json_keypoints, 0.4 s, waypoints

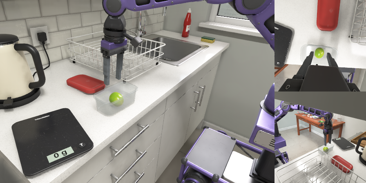R 542 374 103, 7 0 -100, -2 -100 0, 46. Camera 121 823 405, 50 -71 -50, -80 -59 5
{"arm": {"points": [532.8, 373.9, 222.5, 542.3, 406.8, 102.7, 540.8, 340.3, 102.8]}}

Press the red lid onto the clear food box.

{"arm": {"points": [610.0, 350.9, 198.6, 671.8, 380.9, 96.0, 672.7, 322.9, 96.0]}}
